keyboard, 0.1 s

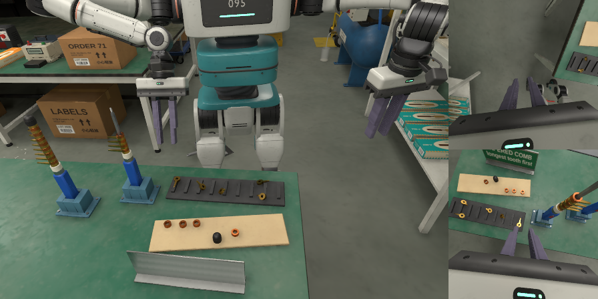R -186 450 632, -3 92 -40, -100 -1 7, 28. L 351 413 574, -2 99 10, -98 0 -22, 26. Base. Camera 590, -4 62 79, 100 6 0

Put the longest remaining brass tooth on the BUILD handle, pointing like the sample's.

R> d3 f14 s3 e1
